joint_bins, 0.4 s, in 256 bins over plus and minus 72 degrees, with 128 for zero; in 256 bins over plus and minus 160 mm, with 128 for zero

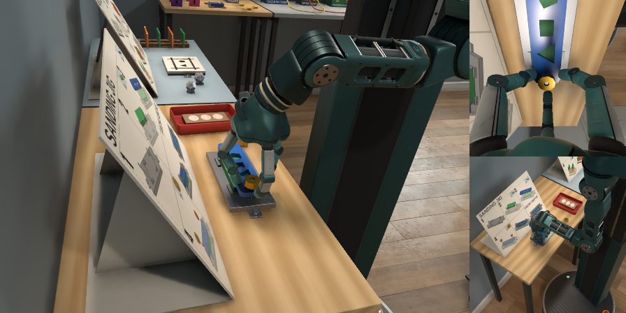R joints 76 -10 103 -22 -60 -144, 119 -294 54, 0 1 -100, 29 96 1, 43, tips 0 -30 152, 26 15 152, -26 15 152. Torso joints 835. Base. Camera 673 -388 432, -86 8 -51, 5 100 9

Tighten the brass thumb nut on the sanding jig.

133 127 129 142 133 105 18 128 137 126 118 122 125 138 123 125 128 128 128 128
